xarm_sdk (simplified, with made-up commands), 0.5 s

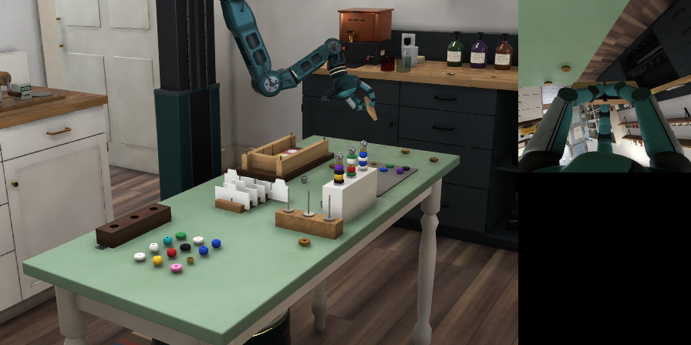R 399 385 148, 45 52 -72, -10 84 54, 7, tips 0 -8 151, 8 4 150, -17 10 152. Base. Camera 1419 -1735 644, -55 78 -30, 82 57 -2
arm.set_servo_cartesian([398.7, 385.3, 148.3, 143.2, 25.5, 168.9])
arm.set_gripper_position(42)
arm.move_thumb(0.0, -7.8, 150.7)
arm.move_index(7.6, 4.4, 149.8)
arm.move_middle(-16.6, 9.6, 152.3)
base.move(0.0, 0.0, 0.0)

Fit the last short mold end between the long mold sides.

arm.set_servo_cartesian([372.4, 279.5, 148.8, 175.0, 27.0, 208.7])
arm.set_gripper_position(0)
arm.move_thumb(-2.0, -0.8, 146.8)
arm.move_index(-0.3, 5.4, 146.7)
arm.move_middle(1.3, -3.4, 141.3)
